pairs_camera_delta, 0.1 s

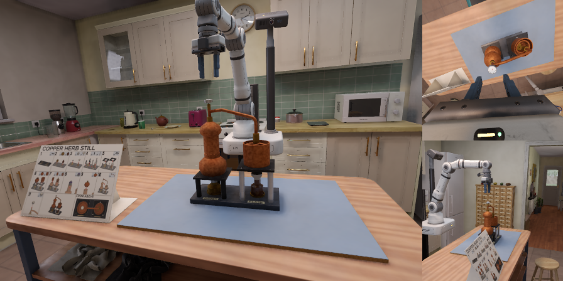R -8 -236 763, 3 99 16, 87 6 -49, 48. Base. Camera 402, -7 -98 -20

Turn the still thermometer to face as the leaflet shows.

position x=-4 y=+44 z=+3 rotation rx=+2.0 ry=-2.5 rz=-2.4
